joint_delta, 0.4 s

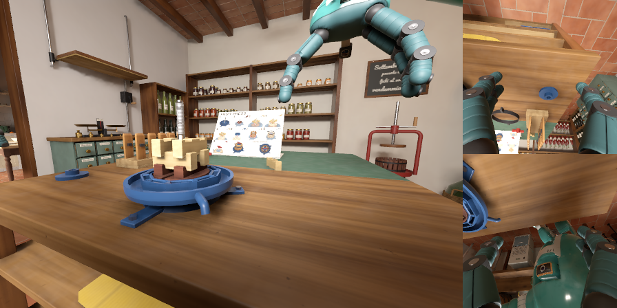R joints 95 80 -38 113 -52 106 22, 374 -213 203, -26 26 -93, -71 -70 0, 120, tips 0 -69 145, 12 67 147, -12 68 147. L joints 112 78 -84 63 -70 76 66, 651 403 127, 25 -17 -95, 54 84 -1, 119, tips 0 68 145, 12 -68 147, -12 -68 147. Torso joints 402. Base. Head -14 8. Camera 187 -24 149, 96 -24 -14, -24 -97 0

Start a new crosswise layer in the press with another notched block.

R500501501503501499502501t500500500i500500500m500500500 L501505499509497498510500t500500500i500500500m500500500 B533541588
